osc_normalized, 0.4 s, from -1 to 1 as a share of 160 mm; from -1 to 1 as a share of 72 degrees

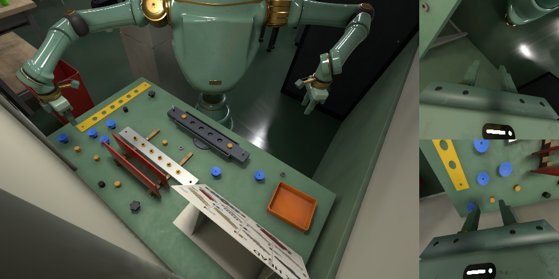R 389 -591 1021, 0 -1 -100, 65 76 0, 42. L 341 374 1030, 0 0 -100, -100 8 0, 42. Base. Camera 953 -66 1657, -58 3 -81, 3 100 2

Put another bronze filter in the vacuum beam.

[0.111, -0.090, -0.221, 0.000, 0.000, 0.007, 0.23, 0.000, 0.000, 0.000, 0.000, 0.000, 0.000, 0.23, 0.000, 0.000, 0.000]
